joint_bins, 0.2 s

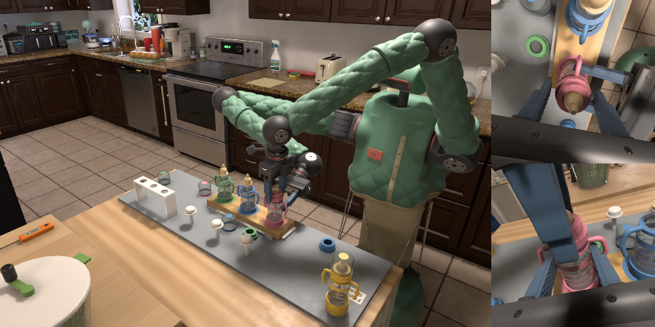R joints 114 47 -114 135 22 -80 103, 735 -147 103, 96 0 -30, 0 -100 0, 48. L joints 148 -9 -147 89 -12 59 128, 744 -149 147, 0 -1 -100, -100 3 0, 60. Torso joints 484. Base. Camera 1521 376 721, -69 -57 -45, -63 78 -1

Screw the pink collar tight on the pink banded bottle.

128 128 128 128 128 128 128 88 128 128 128 128 129 128 131 139 128 128 128 128
